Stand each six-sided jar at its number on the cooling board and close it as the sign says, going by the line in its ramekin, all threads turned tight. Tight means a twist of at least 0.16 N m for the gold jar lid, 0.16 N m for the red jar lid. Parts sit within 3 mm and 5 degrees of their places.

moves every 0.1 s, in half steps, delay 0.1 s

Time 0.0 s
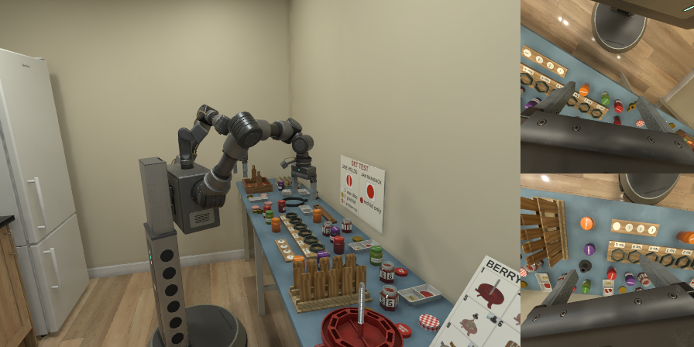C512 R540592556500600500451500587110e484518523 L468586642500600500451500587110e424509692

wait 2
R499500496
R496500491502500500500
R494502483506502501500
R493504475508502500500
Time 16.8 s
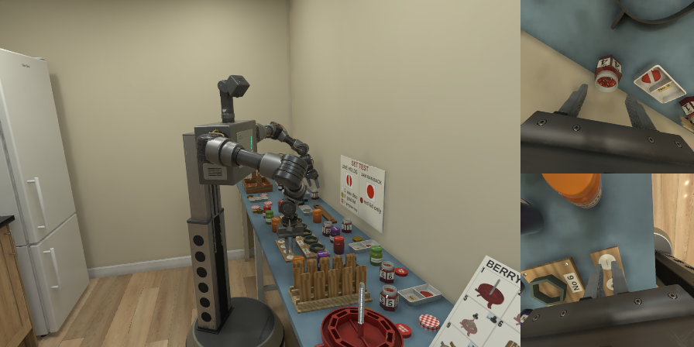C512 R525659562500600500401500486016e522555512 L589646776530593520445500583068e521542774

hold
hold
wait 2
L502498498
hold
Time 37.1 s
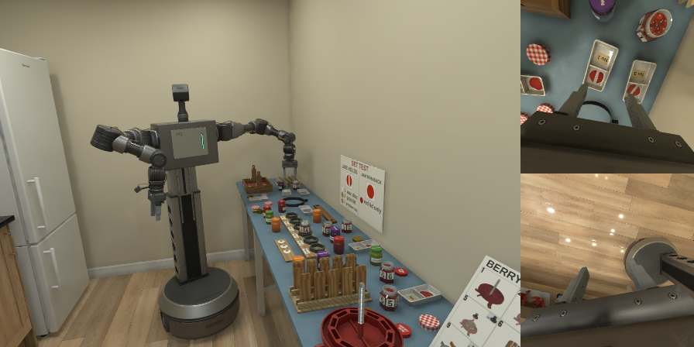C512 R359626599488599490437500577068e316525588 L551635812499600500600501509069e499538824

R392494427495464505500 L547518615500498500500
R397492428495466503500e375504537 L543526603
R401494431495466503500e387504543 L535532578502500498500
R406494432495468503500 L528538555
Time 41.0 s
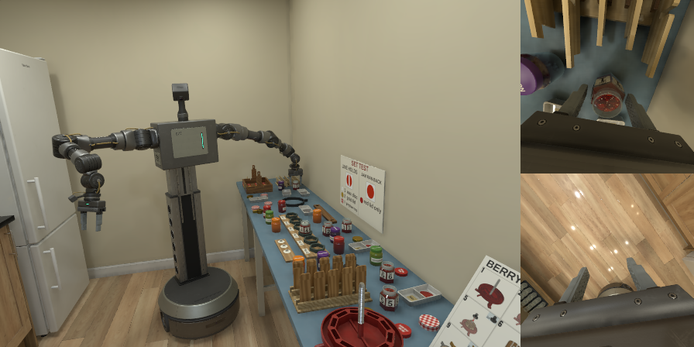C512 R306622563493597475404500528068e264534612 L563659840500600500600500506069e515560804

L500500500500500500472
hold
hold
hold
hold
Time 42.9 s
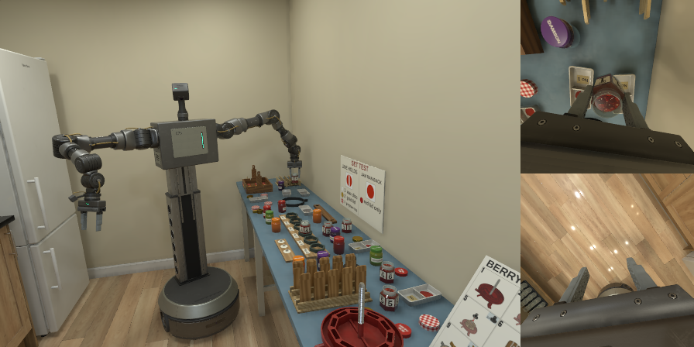C512 R307622564493597475404500528068e264534612 L560638817500600500599500484051e518521802

L481492373498534500500
L482496377498534500500
L482498377500532500500
L481500375500532500500
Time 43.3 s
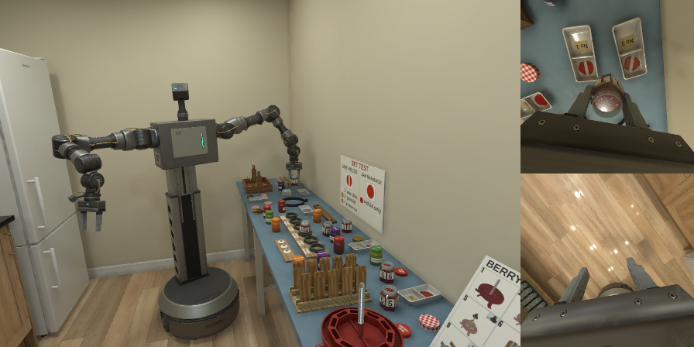C512 R306622564493597475404500528068e264534612 L555637790500600500592500460051e519515798

L481498373498532500500e516524480
L481498375498532502500e518536480
Re502496498 L480498371498534502500e518564488
L484498379498532500500e511602506
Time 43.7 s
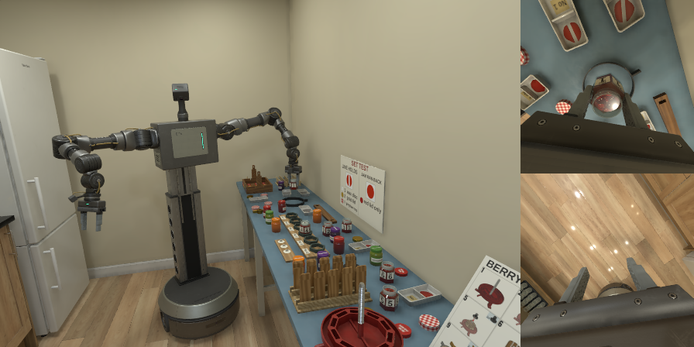C512 R306622563493597475404500528068e264535612 L551637763499600500579501439051e522520794

L488498408500524498500
L491498430500518498500
L492498442500514500500
L489498441500516500500e504590471
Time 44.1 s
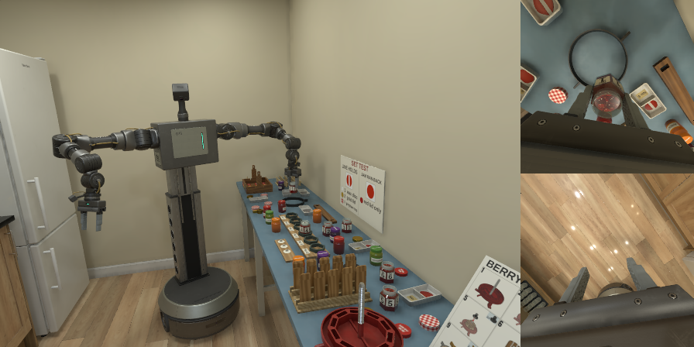C512 R307622564493597475404500528068e264534612 L548636743500600500567500426051e523549794

L488500437500516500500e513548456
L491498439500516500500e519514453
L491498441500516500500e520498453
L492498442498514500500e520492453
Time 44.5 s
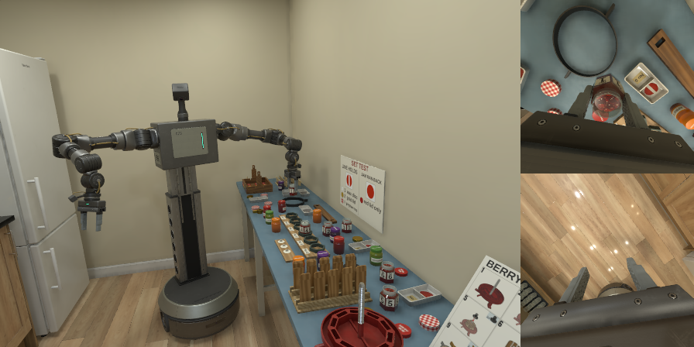C512 R307622563493597475404500528068e264534612 L546637732500600500558500419051e525555787

L489496431498518500500e520500442
L487496413500522500500e523500426
L486498399500526500500e523500409
L483502385500530500500e520504393
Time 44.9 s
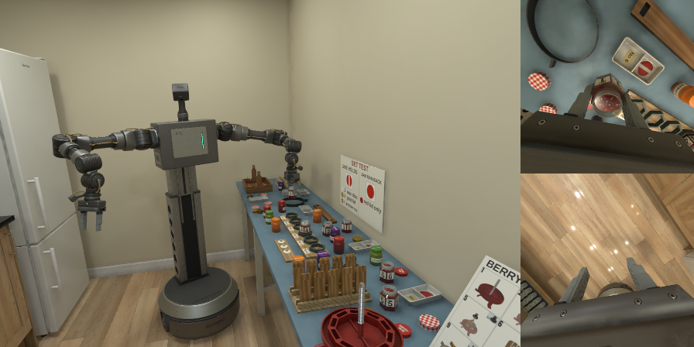C512 R306622564493597475404500528068e264534612 L544637716500600500546500411051e530555774

L481510381500532500500e512512387
L483518385500530498500e503516393
L484528399498526498500e499512400
L488538425498520500500e496506423
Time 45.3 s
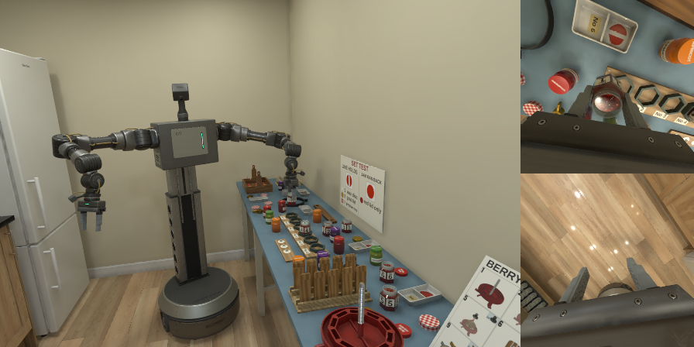C512 R306622563493597475404500528068e264534612 L540640691500600500525500403051e532557751

L492542455500514500500e495502448
L495536478e496502470
L499526494e497502488
L500512502
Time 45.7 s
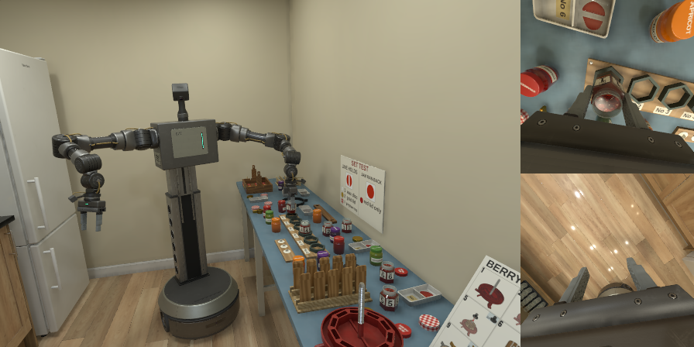C512 R306622563493597475404500528068e264534612 L538648682500600500517500401051e531558738

hold
hold
hold
L500510500
L500524500
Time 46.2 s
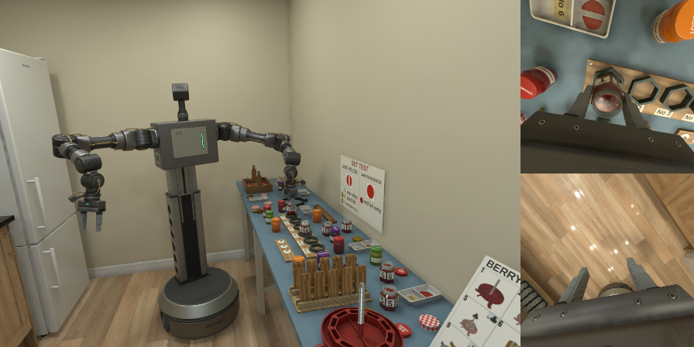C512 R306622563493597475404500528068e264533612 L539649683500600500517500401051e531559738

L498526500
L500522500
L500512500
hold
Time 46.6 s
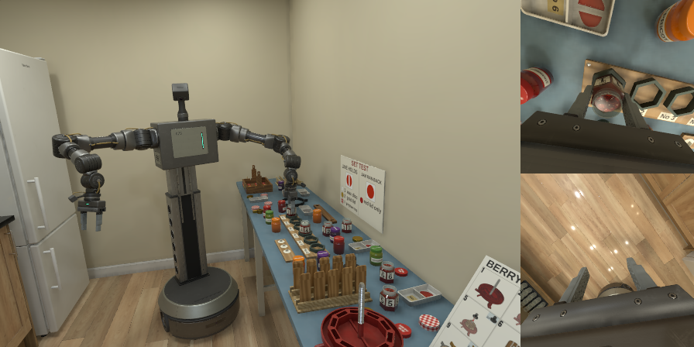C512 R306622563493597475404500528068e264533612 L538655682500600500517500401052e530561737

hold
L500500500500500500517
hold
hold
hold
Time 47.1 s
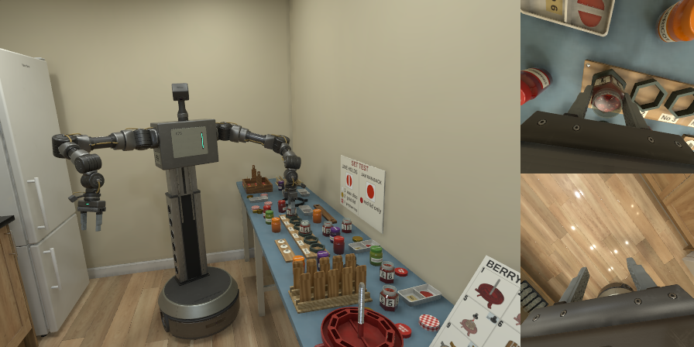C512 R306622563493597475404500528068e264533612 L538655682500600500517500401051e530562737

hold
hold
L500484502
L500456500
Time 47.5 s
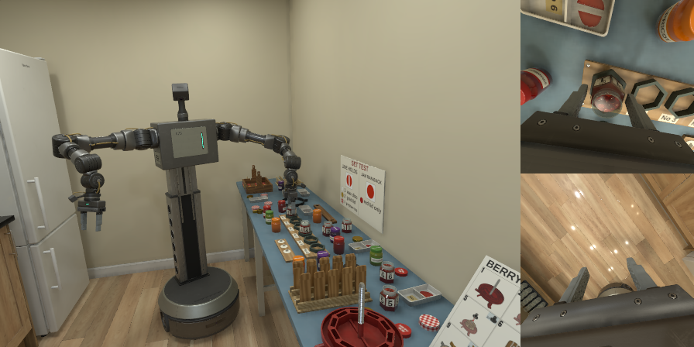C512 R306622563493597475404500528068e264533612 L539655682500600500517500401068e530562737

L493424495e513444505
L481398486500498500500e515412495
L461394470500496500500e509404476
L438410450500492500500e501410449
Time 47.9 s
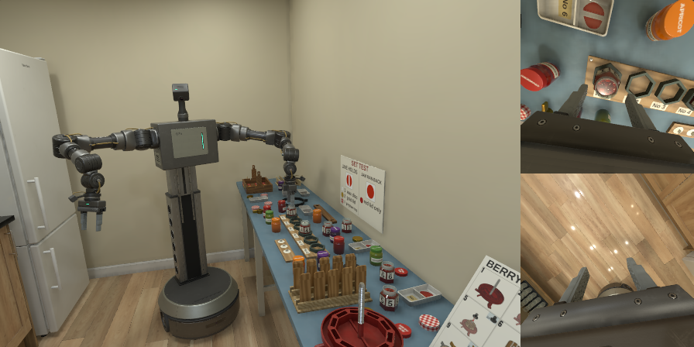C512 R306622564493597475404500528068e264533612 L536638680500600500518500402068e533546736

Re502502500 L418434434500490502500e488418427
L410452425500490502500e477432413
L407462420500490500500e470442408
L405468422500488500500e461458404
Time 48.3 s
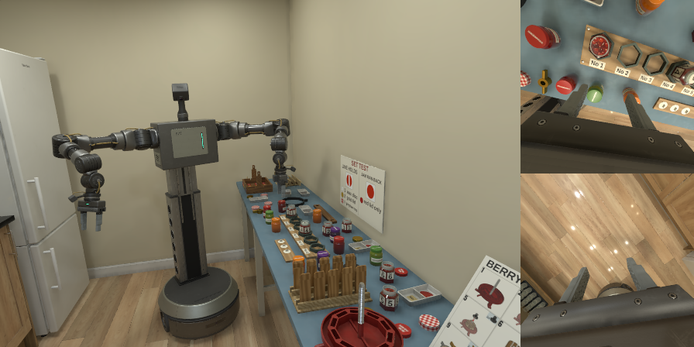C512 R306622563493597475404500528068e264533612 L521625668500600499524499403068e530533724

L403468423502488502500e457474407
L401466419500490502500e449466407
L403470423500490500500e441466408
L405468422500488500500e436476412
